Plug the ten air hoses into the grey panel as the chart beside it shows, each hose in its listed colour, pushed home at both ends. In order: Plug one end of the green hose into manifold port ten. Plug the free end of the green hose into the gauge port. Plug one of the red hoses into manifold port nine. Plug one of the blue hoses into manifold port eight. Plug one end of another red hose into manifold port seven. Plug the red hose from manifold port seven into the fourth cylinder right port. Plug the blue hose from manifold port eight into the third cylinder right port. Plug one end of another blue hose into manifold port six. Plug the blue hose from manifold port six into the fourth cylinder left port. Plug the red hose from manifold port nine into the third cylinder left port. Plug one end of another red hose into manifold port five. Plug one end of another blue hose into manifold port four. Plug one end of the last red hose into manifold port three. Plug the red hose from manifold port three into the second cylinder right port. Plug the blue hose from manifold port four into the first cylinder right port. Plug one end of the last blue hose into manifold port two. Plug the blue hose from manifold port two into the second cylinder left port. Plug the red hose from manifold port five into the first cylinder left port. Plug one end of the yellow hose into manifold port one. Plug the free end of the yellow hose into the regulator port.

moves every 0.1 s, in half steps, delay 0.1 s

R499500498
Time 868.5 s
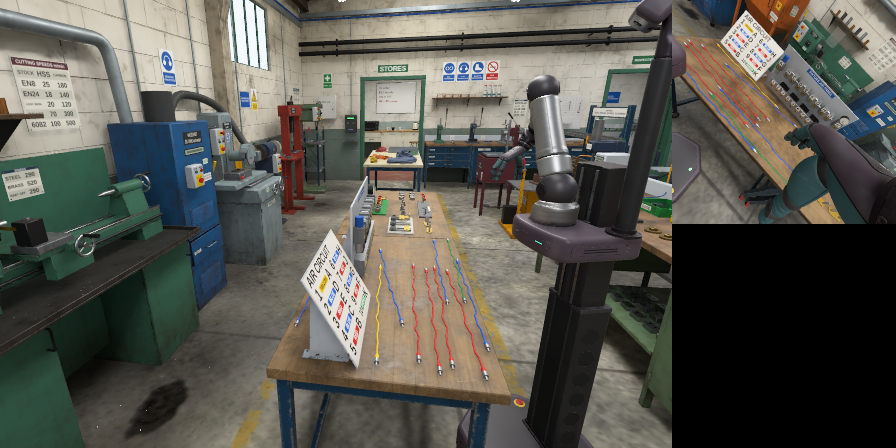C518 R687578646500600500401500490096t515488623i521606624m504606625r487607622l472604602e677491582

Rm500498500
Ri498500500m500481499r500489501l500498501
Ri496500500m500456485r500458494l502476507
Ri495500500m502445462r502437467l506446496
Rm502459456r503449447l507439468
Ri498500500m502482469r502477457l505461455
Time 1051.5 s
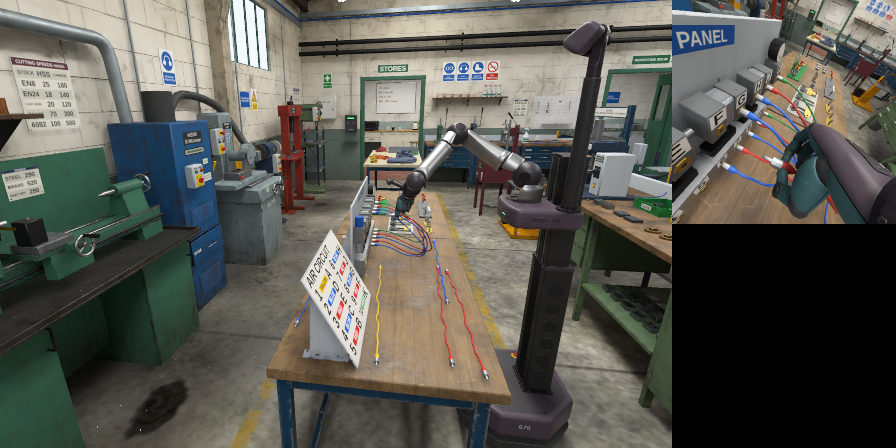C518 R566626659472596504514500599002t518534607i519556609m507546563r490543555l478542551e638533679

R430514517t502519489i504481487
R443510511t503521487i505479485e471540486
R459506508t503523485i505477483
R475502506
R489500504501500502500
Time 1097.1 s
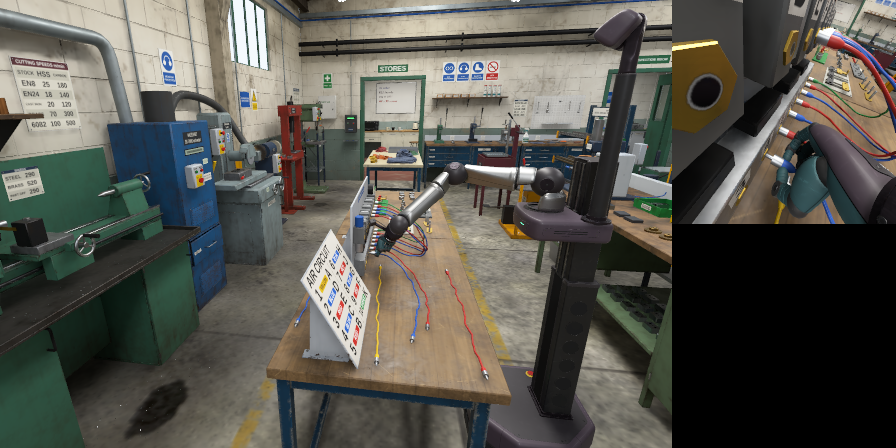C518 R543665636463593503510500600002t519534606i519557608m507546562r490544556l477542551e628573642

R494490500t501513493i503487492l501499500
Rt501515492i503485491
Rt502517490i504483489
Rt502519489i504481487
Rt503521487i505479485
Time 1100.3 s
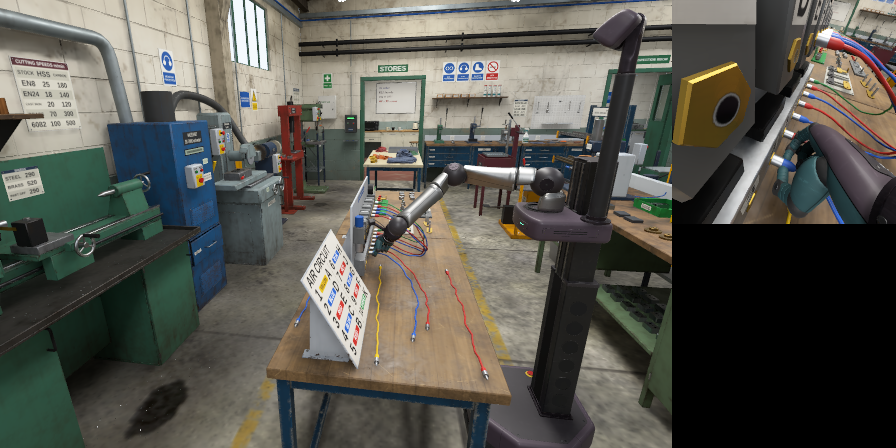C518 R540664636458591505512500599001t519536605i518558608m507546562r490543556l478541551e627573641

R500498500t500498500i500502500
R502498499t500496501i500504500
R504494501t499491501i499509499m500499503r500499502l500499501
R508486500t499490501i499509499m500498507r500497503l501498505
R520472498t499495500i499506500m500498507r500498506l500499504
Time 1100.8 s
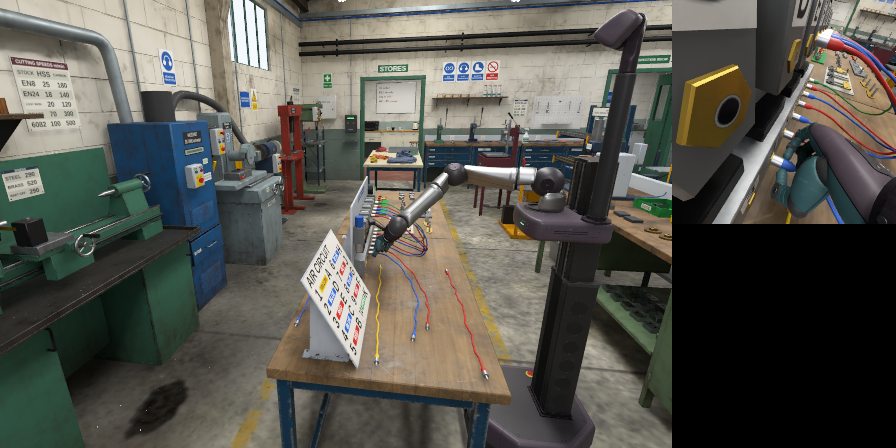C518 R540664636458591505512500599008t518530607i518563608m507545563r490543556l478541551e627573641

R534462496i500501500m500499507r500499504l500499503
R556456491500502500500t500502499m500500505l500499504e523462533
R574456488500506500500m500500504r500500502l501499504
R585464483500514500500l501500504
R588474479500522500500r500500502
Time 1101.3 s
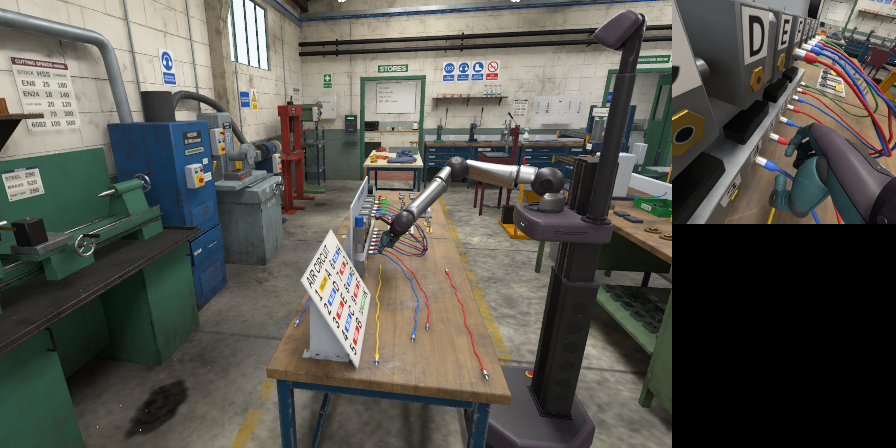C518 R548657634458590506513500599015t518526606i517568608m506543573r490540562l478539558e631566646

R587488476499534498500r500500502
R580496475499542498500r500500502
R576502475499546498500r500500502
R573504473499548498500
R574504475499550498500
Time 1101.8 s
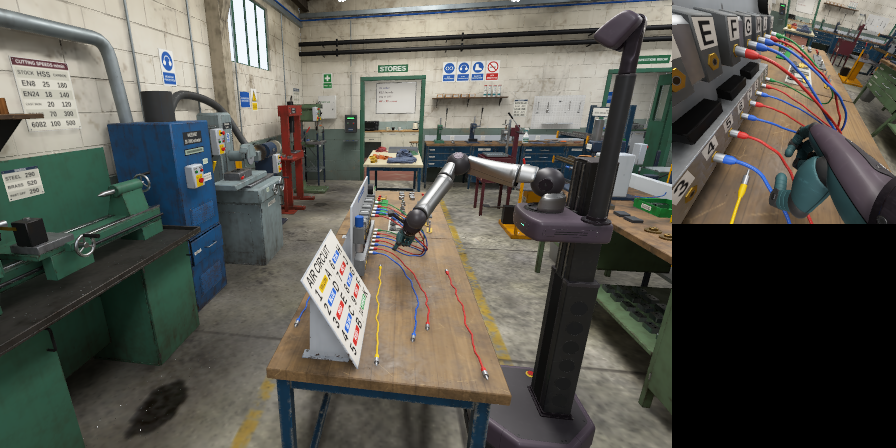C518 R565654630460591515535500594014t518527606i517568608m506543574r490540565l479539560e632563647

R574504475499550498500e491524492
R572504476499550498500e491520490
R572504474499550498500e488504483
R572504474499548498500e489480476
R572502476499548498500e489480476
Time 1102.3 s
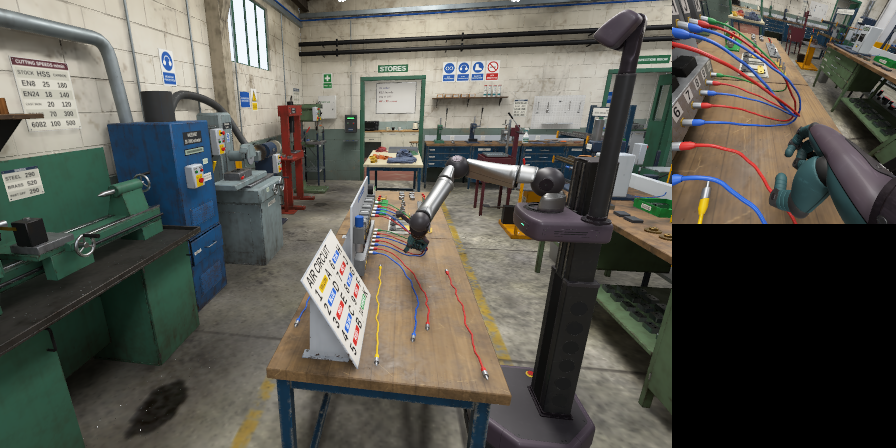C518 R580655626469591527565500576014t518527606i517568608m506543574r490540566l479539560e630566645

R572502476498548499500e493482483
R571504478498550499500e496482489
R571504478498550499500e498490494
R570504476499550498500
R570504476499550498500
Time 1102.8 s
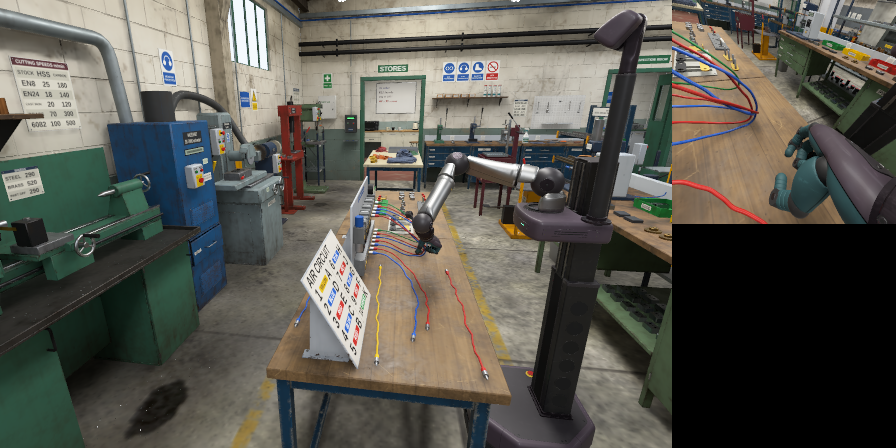C518 R595656621480591535587500549014t518527606i517568608m506543574r490540566l479539560e629561642

R571504478498550499500
R571504478498550501500
R571504480498548501500
R567508480498546501500
R561516481498542499500
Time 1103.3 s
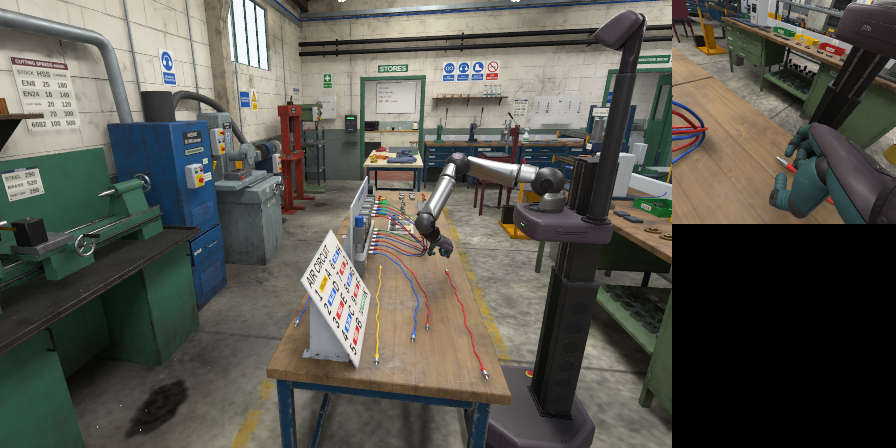C518 R610657616494592539599500515014t518527606i517568608m506543574r490540566l479539560e631563646

R548532485498534499500
R534548489499524498500
R521562494
R511566496500506500500e495548497
R506556500e494544495
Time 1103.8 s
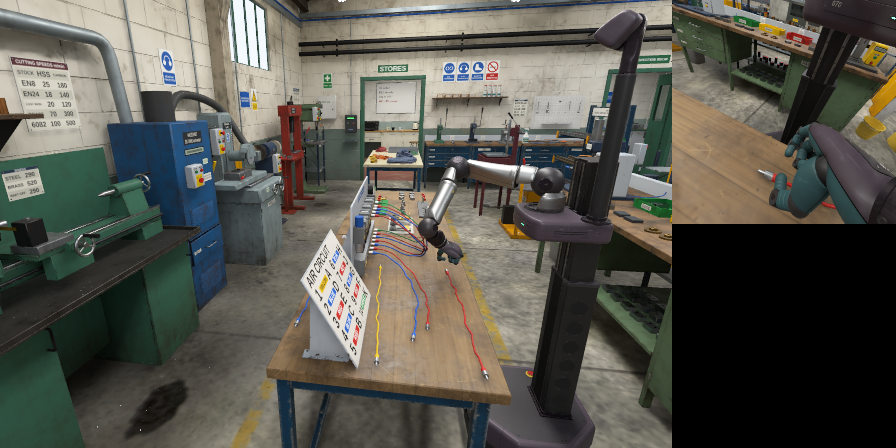C518 R619664613503592539600500492014t518527606i517568608m506543574r490540566l479539560e633568649

R502540501
R502520501
hold
R502502499
hold
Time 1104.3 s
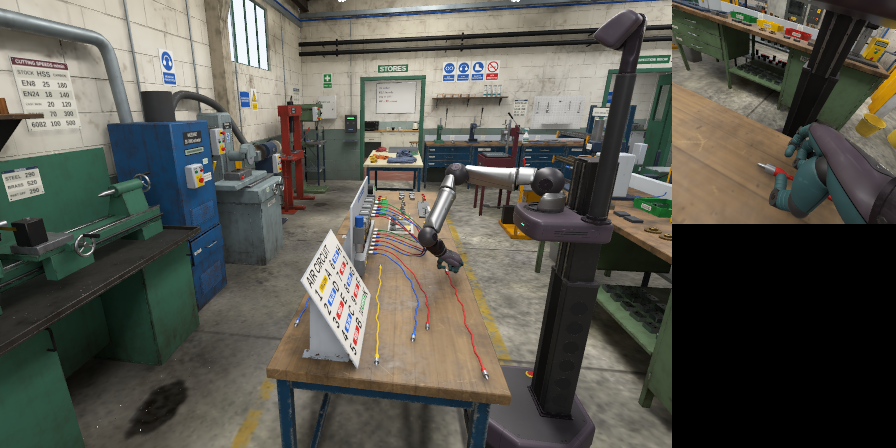C518 R620673613504592539600500491014t518527606i517568608m506543574r490540566l479539560e632575649

hold
R501504504t500502500i500498500
R500510508t500508498i501493497m500500498r500500498l500500498
R501520510t500503499i500497499m500501500r499500500l500500499
R501524510t500508497i501492497m500500498r500500498l500500498
R502528508t500498501i500500501m500500501r500500501l500500501
R501526504t500504499i501495499m500500499r500500499l500500499
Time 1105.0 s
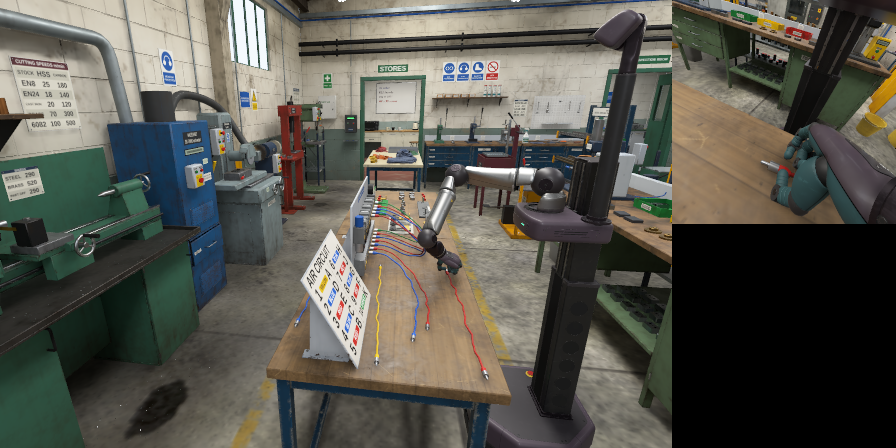C518 R620676614504592539600500491006t518532604i518563606m507544573r490540565l479539558e632576649

R502522501t500496502i499504502m500500502r500500502l500500501
R500516500
Rt500496502
Rt500498501
Ri500501501
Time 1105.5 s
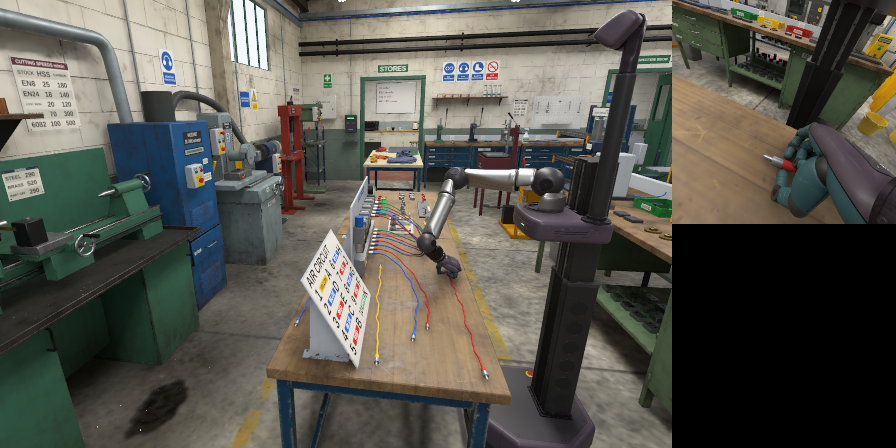C518 R620680615504592539600500491007t518531605i518564607m507543574r490540566l478539559e631579648

Rt500498501
hold
Rt499497501
Rt499503501i500496501
hold
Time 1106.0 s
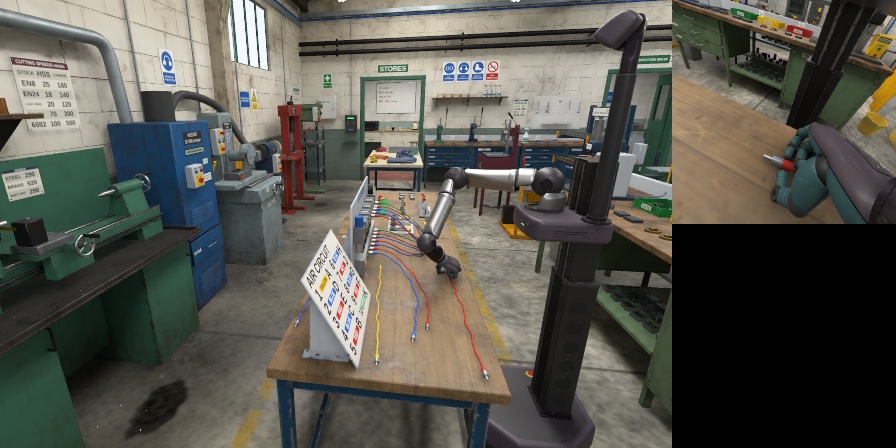C518 R619680615504592539600500491008t518530606i518564607m507543574r490540566l478539559e631579648

Ri500495500
Rt500503500i501495500
Rt500503500i501495500
R504502501t500502498i501497498
Rt501510494i502490494m500500497r500500497l501500498
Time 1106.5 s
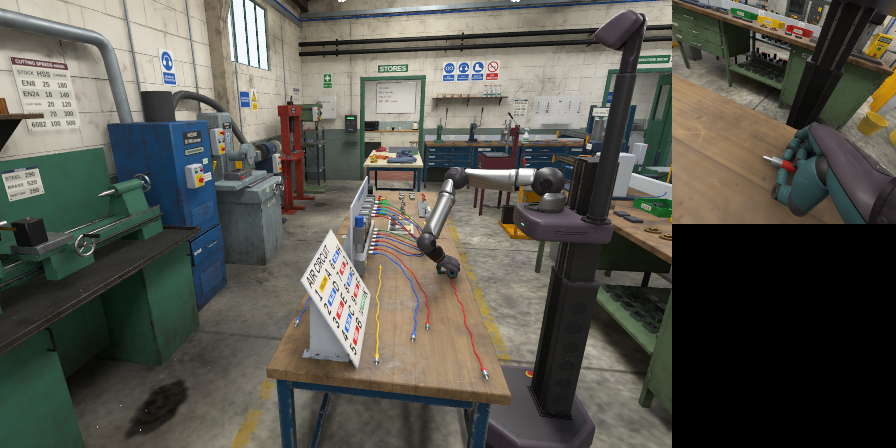C518 R619680615503592539600500491003t518533606i518559608m507543574r490540566l478539559e631579648

Rt501517490i503484489
Rt502517491m500500497r500500497l501500497
Rt501514493i502487493m500500497r500500497
Rt501509496i501491496m500500497r500500497l501500498
Rt500508497i501492497m500500497r500500497l500500498
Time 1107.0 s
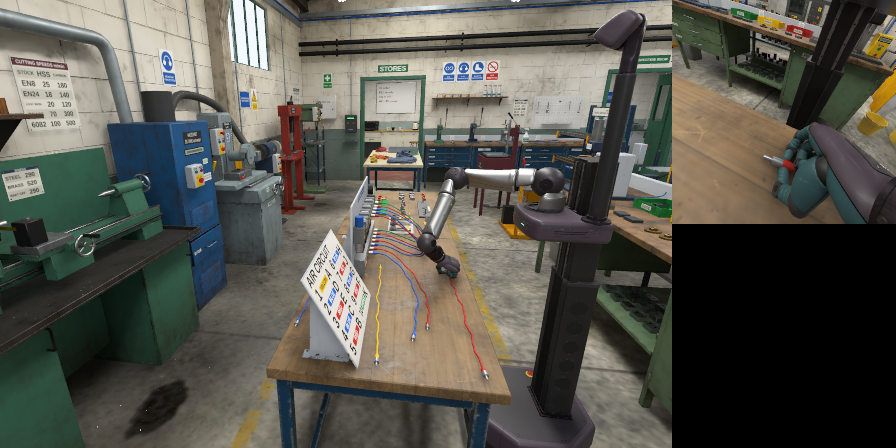C518 R620680615503592539600500491001t518534605i519557606m507543570r490540563l479539556e631579648

Rt501511495i502490495m500500497r500500497l500500498
Rt501513493i502488493m500500497l500500498
Rt502515492i503486492m500500497r500501497l500501498
Rm500500497l500501498
R502502499m500501498
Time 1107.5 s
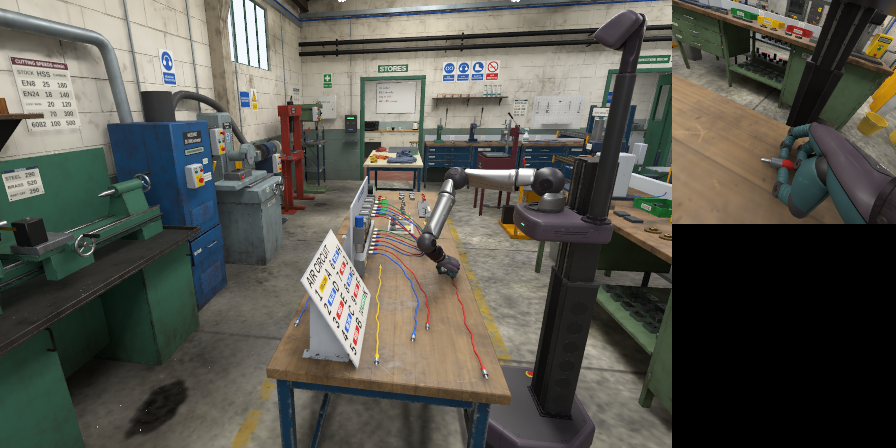C518 R620680615503592539600500491001t518534606i524557607m507543565r491540559l479540553e631579648

Rt503517490i502484490m500501498r499501499l500501499
Rt503519489i504483489m500501499
Rt503520488i504482488r499501499l500501499
R502500499r500501499
R502492499r500502499
R502478499500498500500
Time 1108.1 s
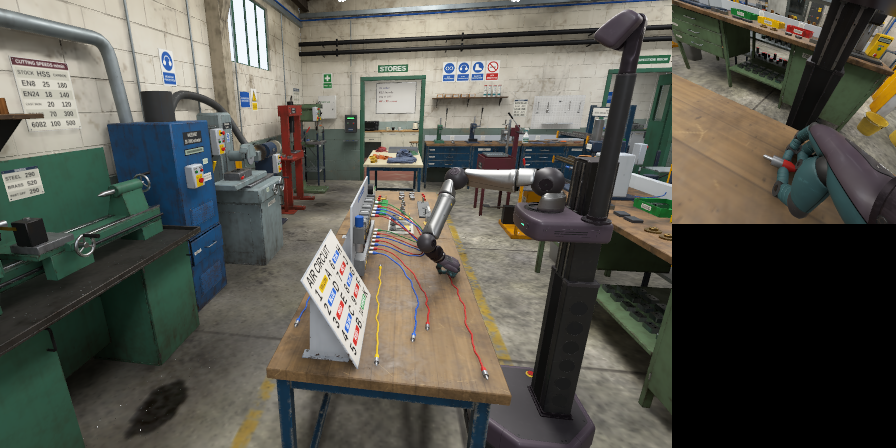C518 R620680615504592539600500491001t518535605i519557607m507545563r490542556l478541551e631579648

R498454501t502518490i503483490
R494432502500494500500t502513493i503487493m500501499r500501499l500501499
R484416503500486500500t501509496i501491496
R474408504500476500500t501508496i502492496e501442498
R459414504500466500500
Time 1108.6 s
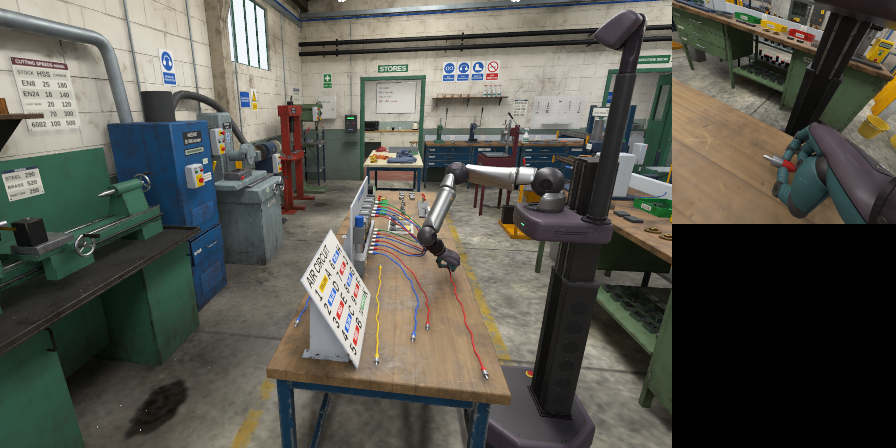C518 R619672615503592539600500493001t518535606i518557607m507545562r490544555l478542550e632572649

R447426506500458500500i502491495l500499501
R441444505500452500500r500499501
R439460504500450500500m500500501
R439474504498450501500l501500500
R439484506500450500500
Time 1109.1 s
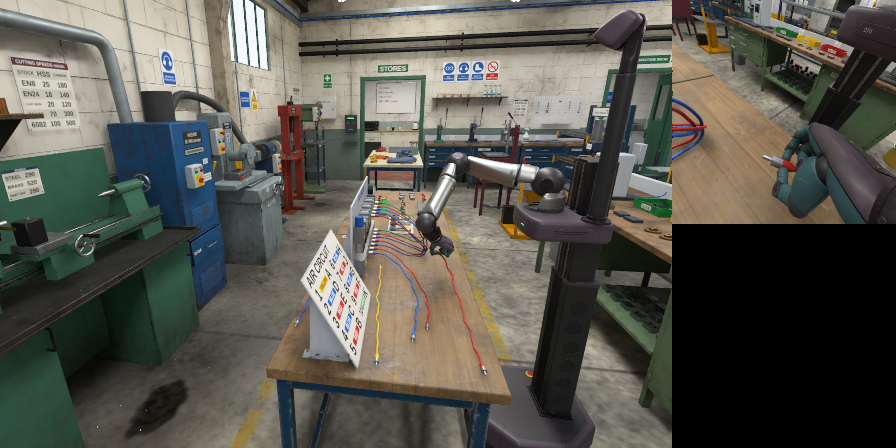C518 R607656616491592537597500524002t518534606i519557608m507546562r490543556l478542551e630562645

R437490507500450500500
R437492507500450500500
R437492507498450501500
R439490506498450501500
R439490506500448500500e497490490
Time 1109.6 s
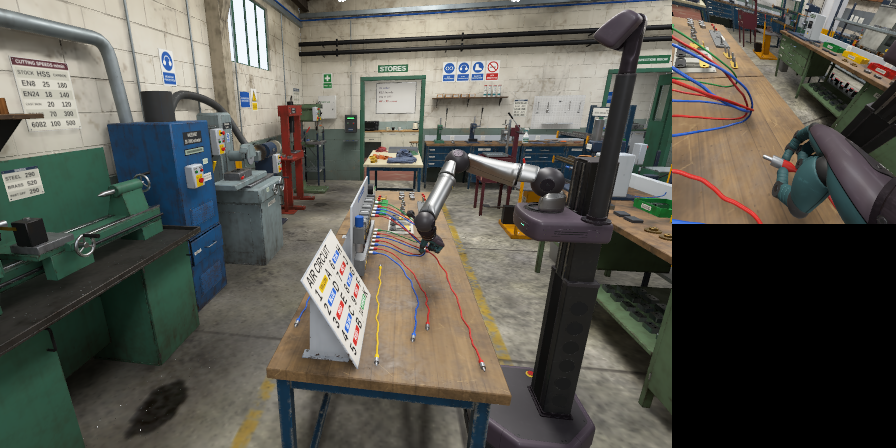C518 R593654617479593531582500557002t518534606i519557608m507546563r490543556l478542551e628559639

R437490507500448500500t501510495i501490494
R438490509500450500500
R438492509500450500500t501509496i502491495
R438498509500450500500t501511495i502489494
R438508509500450500500t502513493i503487492
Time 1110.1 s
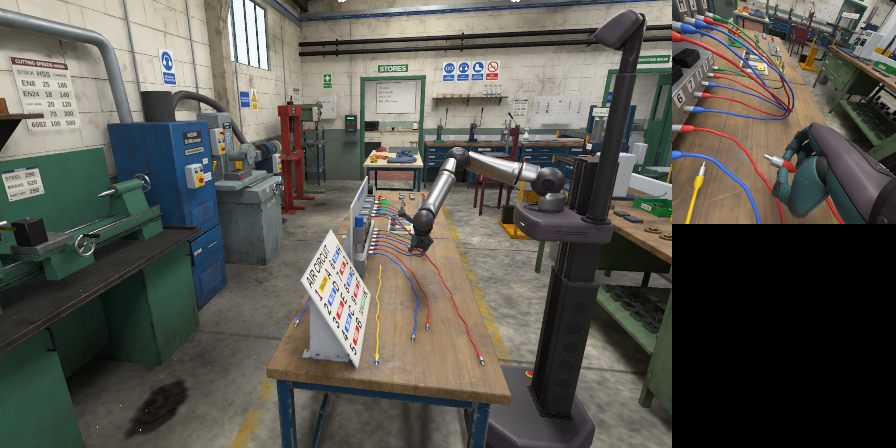C518 R579652618470593521557500582002t518534606i518557608m507546563r490543556l478542551e628556638

R436522509500450500500t502515492i503486491
R433536508499452498500t502517490i503484489
R430544509499460498500t502519489i504482488
R424544511498468501500i504482487
R421540514
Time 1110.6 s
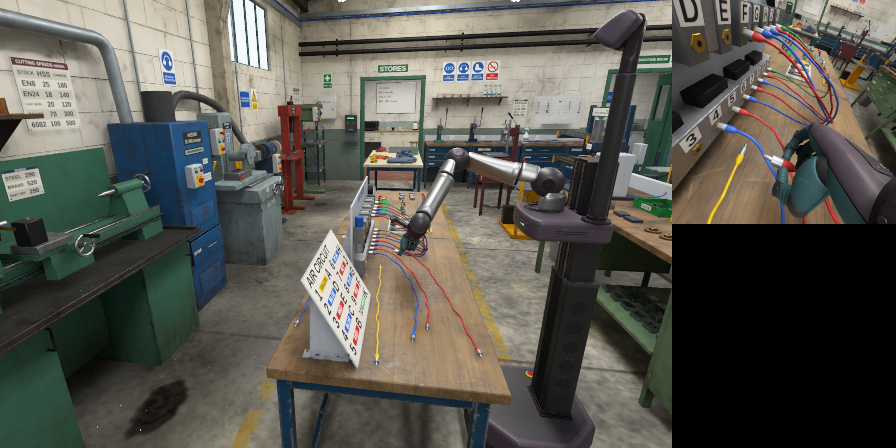C518 R567656619466593510528499596002t519535605i519557607m507546563r490543556l478542551e627557637

R419532514499490502500
R425524515
R436516511
R455508510
R470504505
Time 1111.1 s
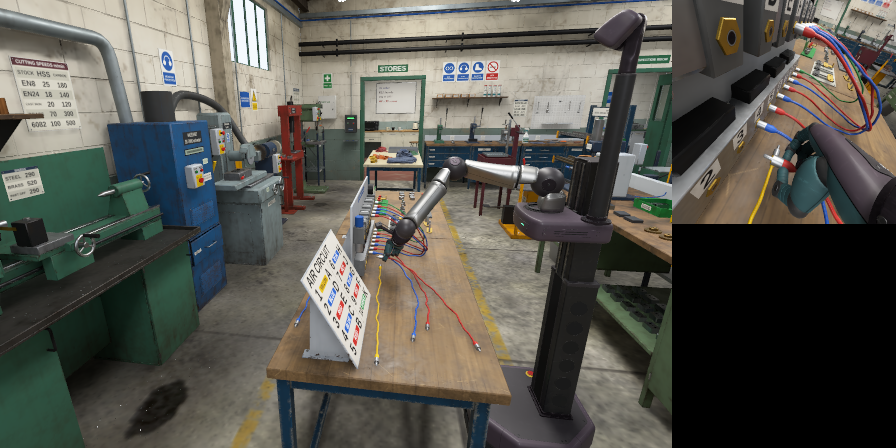C518 R549664621465593506517500599001t518535605i519557607m507546563r490543556l478542551e623566632

Rt502518490i503483489
Rt502513493i503487492m500500499r500501499
R501498502t501509496i502491495l500501499
Rt501508497i501492496
hold
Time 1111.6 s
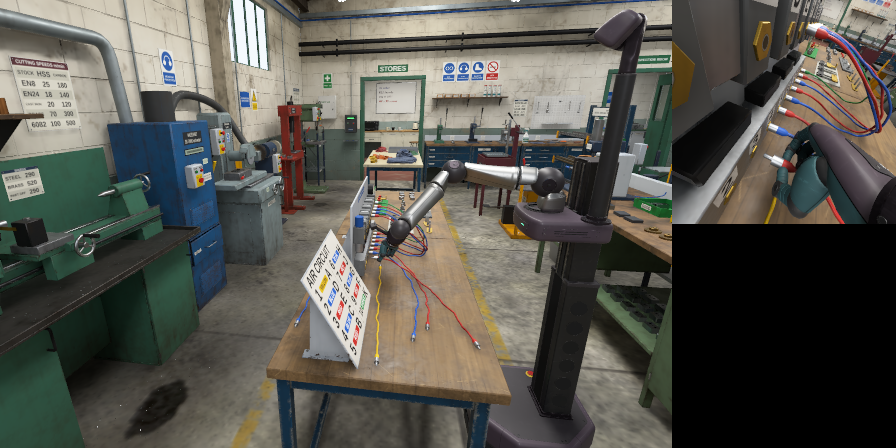C518 R544665622465593506517500599002t519534606i519557607m507546562r490544555l478542550e623568630

Ri501491495l500499501
hold
R500498500500498500500
R496498501500496500500
R490496503
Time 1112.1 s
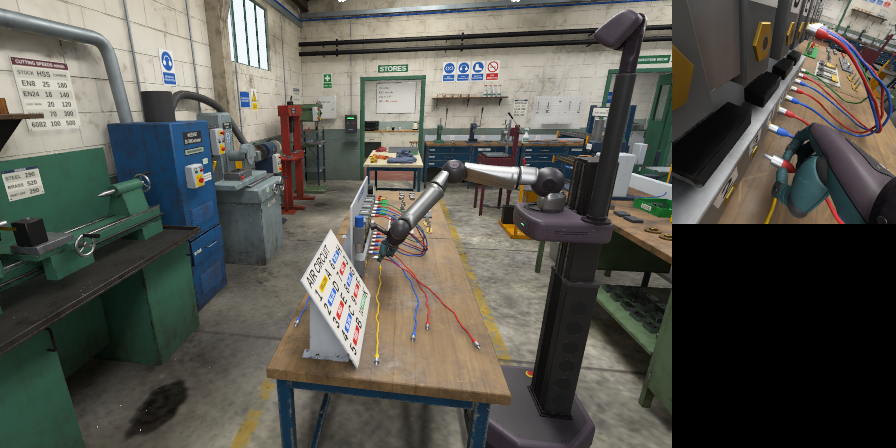C518 R544665622464593506517500599002t519534606i518557607m507546562r490544555l478542551e623568630

R487496504500496500500
R486496502500496500500
R486498502
R488496502501498504500
R490494503500498508500
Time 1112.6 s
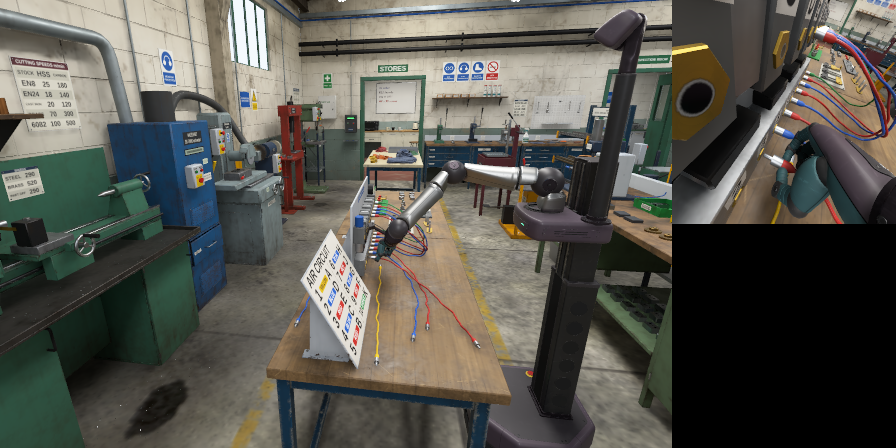C518 R542665622465593505514500599002t519534606i518557607m507546562r490544555l478542551e622569629

R490492503501500510500
R493492504501500510500
R494494502t501511494i502489494m500499501r499499501l501500500
Rt502514493i503487493
R496496501t502516492i503486491
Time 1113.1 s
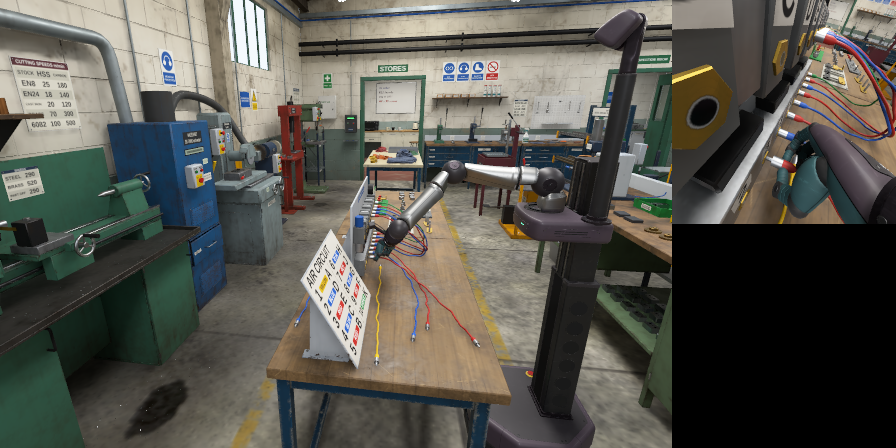C518 R540664622460591505513500599002t518534606i518557608m507545562r490543555l478542551e622569629

Rt503517490i504484489
Rt503519489i504482488
Rt503519488i504481487
Rt504522486i505479484
R496496501501502502500t504524485i506477483
R494496500t504524484
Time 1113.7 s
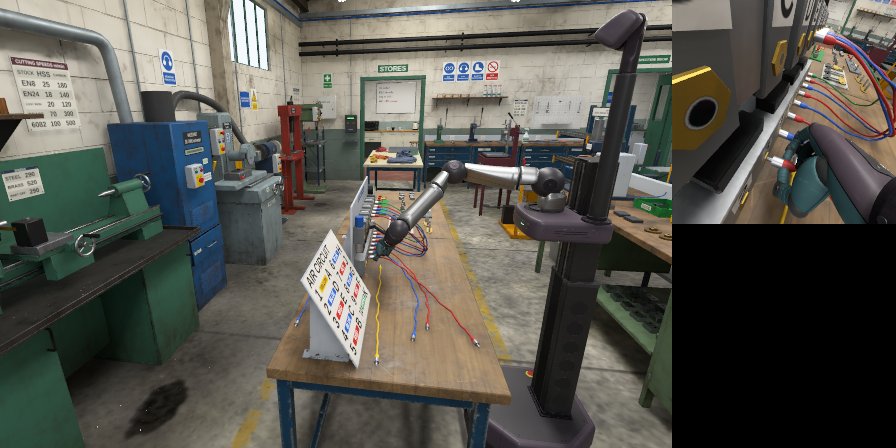C518 R540664623459591506514500599001t518535606i519557607m507545563r489543556l478542551e622569629

R487496500501504504500i506477482
R482496501
R480496502
R476492503
R473492502
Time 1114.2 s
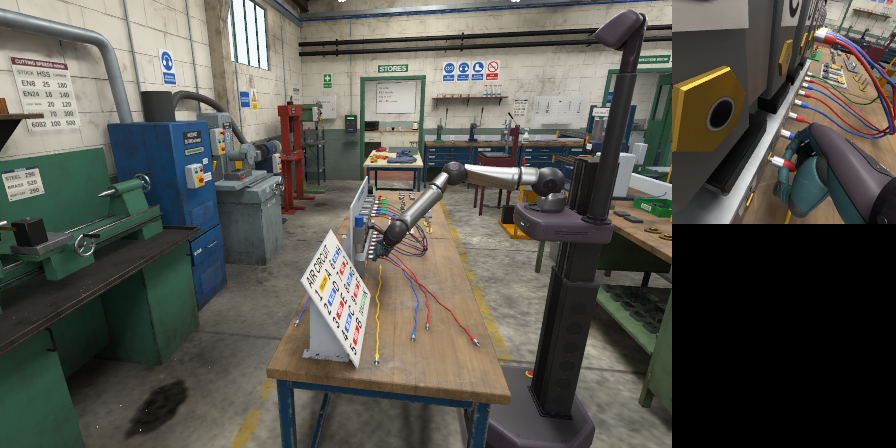C518 R538664623458591507516500599001t517536605i518558608m507545563r489543556l478542551e622570627

R471492502
hold
hold
hold
hold
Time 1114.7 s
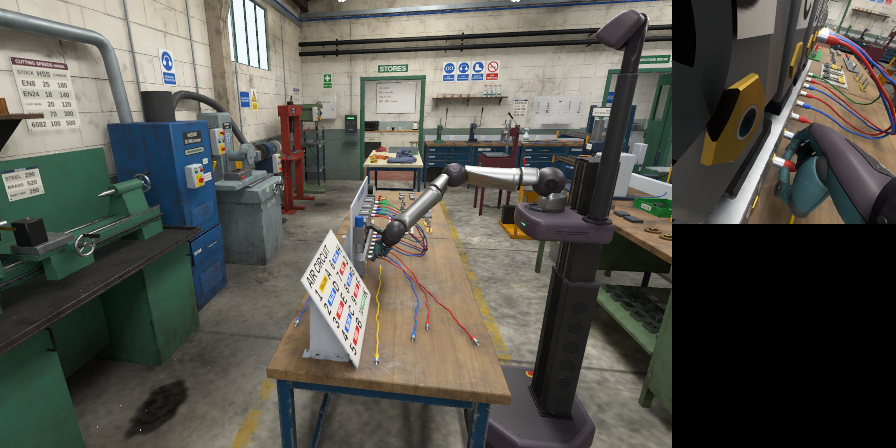C518 R537664623458591507516500599000t516536605i518558608m507545563r489543556l478542551e621571626

R488492502
R496494501e503504510
R504496499e506498513
R510498499
R510498499
hold
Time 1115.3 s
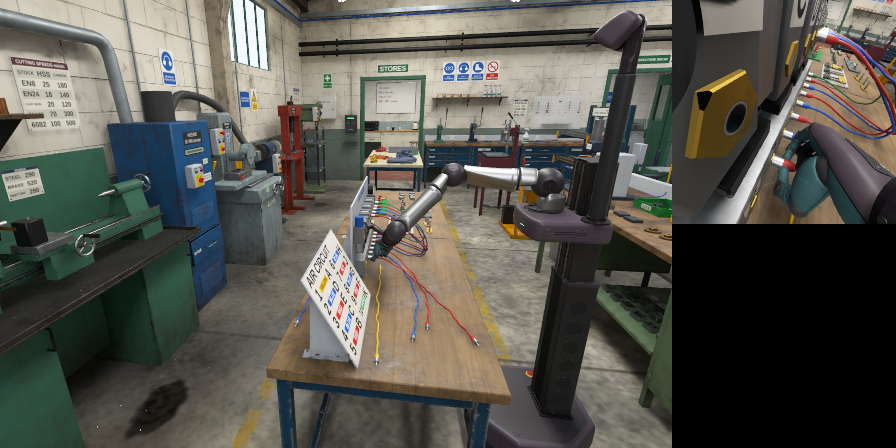C518 R537664623458590507516500599000t518536606i518557608m507545563r489543556l478542551e621571628

Rt502522485i505478484
hold
Rt502524483i505477482
hold
Rt501513492i503487492
R502498501t500499500i500499500
R502498501t500498500i500502500
Rt500496501i500504500
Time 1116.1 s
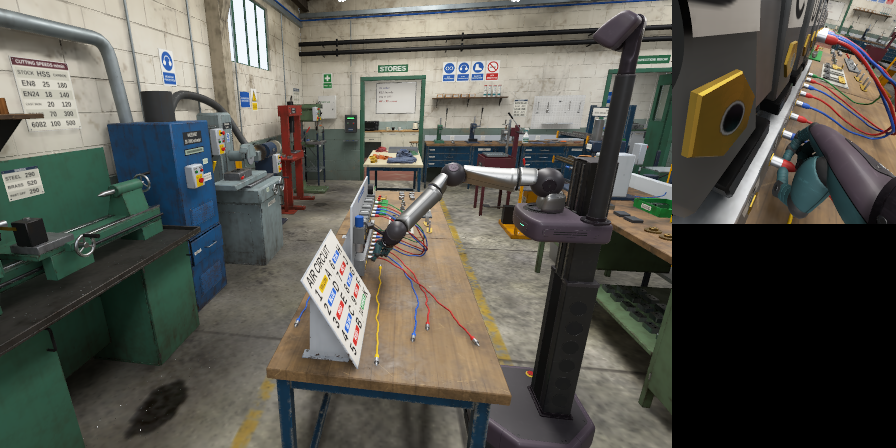C518 R537664623458590507515500599001t518535606i518558608m507545563r489543556l478542551e622571628

R502496501t499491500i499509499m500499503r500499502l500499501
R504490501t499490501i499510499m500499506r500499504l501497503
R512480498t499495500i499506500m500500506l501498505
R524470497t500500499i500501500m500500506r500499506
R542460493t500502499m500500505
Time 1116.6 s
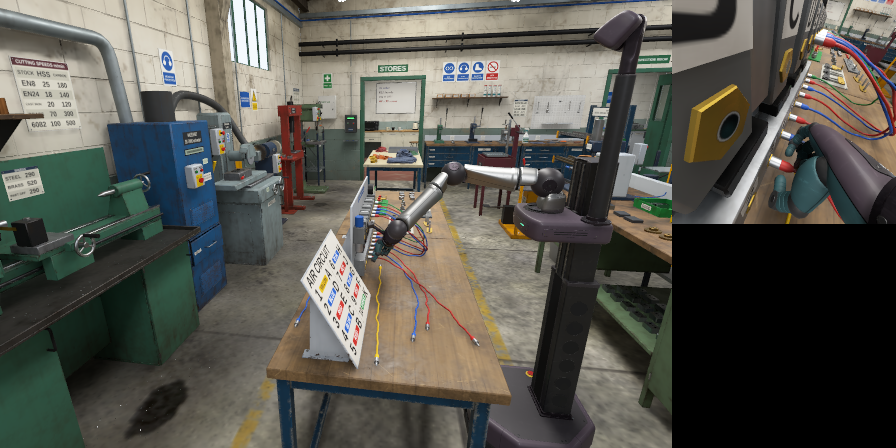C518 R538663622458591507515500599017t517524607i517569607m507544569r490542560l479539555e622570628

R561456488498498501500i500499500m499500504r500499504l500500502
R573460473500492500500r500499503
R579468457499484498500m500500502r500500502l500500502
R574478435499474498500m500500501
R565488417499466498500l501500502
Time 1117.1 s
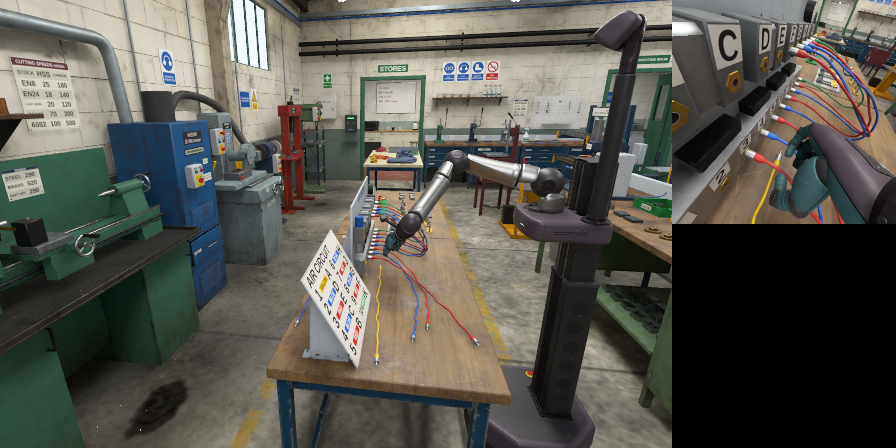C518 R551655617458590504510500599014t517526606i517568608m506544574r490540566l478539558e625559634

R558496403499460498500
R552500396501456498500e498482486
R549504395499454498500
R548502396499452498500
R549504395499452498500
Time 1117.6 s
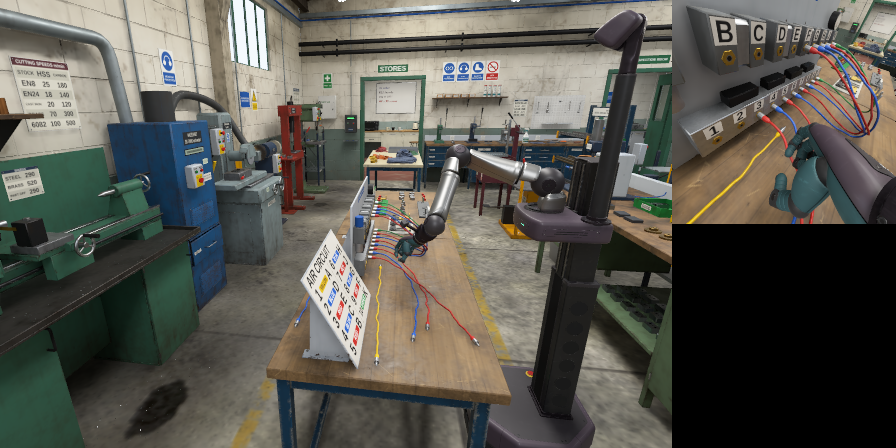C518 R562654596459591492480500598014t517526606i517568608m506544574r490541566l479539559e626553632

R549502393501452498500
R549504393501452498500
R547502394501452498500e489496466
R548502396501454498500e489502470
R547500394499454498500
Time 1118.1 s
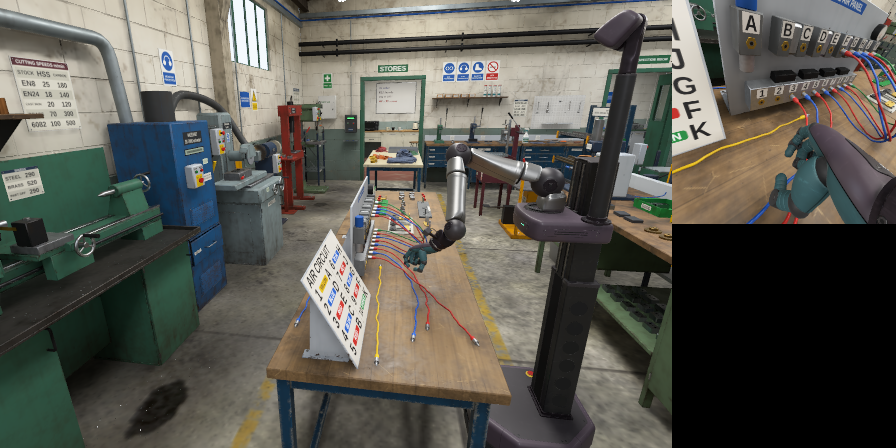C518 R571655576465592481451499587014t517526606i517568608m506544574r490541566l479539559e624551625

R549502393499452498500
R547502394499452498500
R547502394501452498500
R548502396502454499500
R547502394502452499500e490508453
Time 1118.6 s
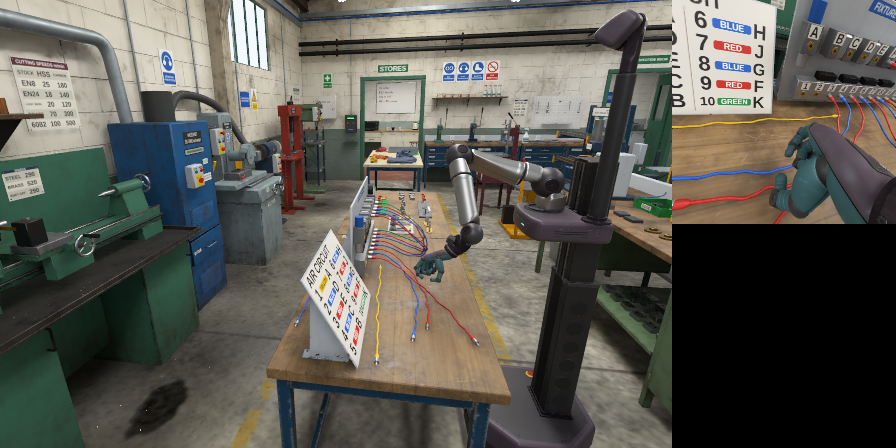C518 R582656551476593471423500563014t517526606i517568608m506544574r490541566l479539559e622551617

R547502394502452499500e490510455
R547502394501452498500
R547502394501454498500
R547502394500454500500
R546502392500452500500
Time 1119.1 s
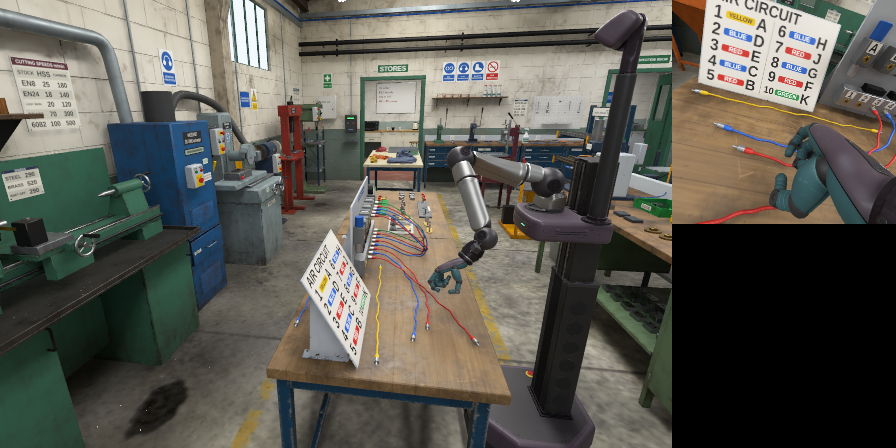C518 R592657528488593466406500534014t517526606i517568608m506544574r490541566l479539559e620552606

R549502393500452500500e496510447
R546500392502452499500e498510446
R546504396502456499500
R542510406502458499500
R535524422500466500500
